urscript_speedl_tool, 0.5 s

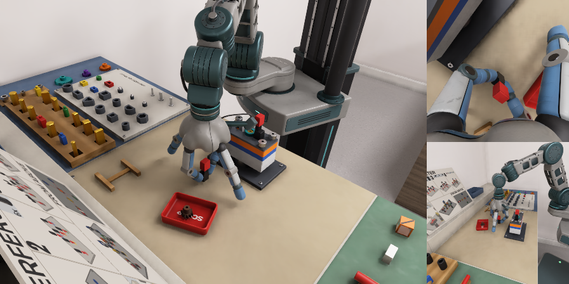R -6 509 566, 0 100 0, -67 0 -74, 12, tips 0 -15 156, 107 0 151, 0 16 157, -110 0 148. Base. Camera 537, 2 60 80, 100 -3 0

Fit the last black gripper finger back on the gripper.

speedl(in_tool([0.001, -0.022, -0.110, 0.00, 0.00, 0.00]), a=5)
rq_move(255)
set_thumb([0.000, 0.000, 0.000])
set_index([0.004, 0.000, -0.004])
set_middle([0.000, 0.000, 0.000])
set_ring([0.014, 0.000, 0.008])
set_base([0.000, 0.000, 0.000])
